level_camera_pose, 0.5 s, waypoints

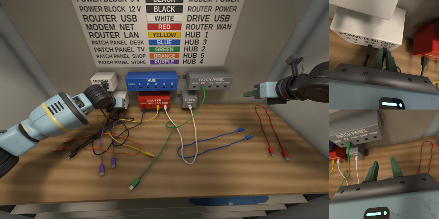R 351 258 402, -8 64 76, 100 1 10, 34. L -247 408 502, 1 77 64, 100 -2 2, 11. Base. Head 0 40. Camera 480, 0 64 76, 100 0 0
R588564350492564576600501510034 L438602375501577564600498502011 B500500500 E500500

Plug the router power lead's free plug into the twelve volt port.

R588564351 L438602375501576564600498502000
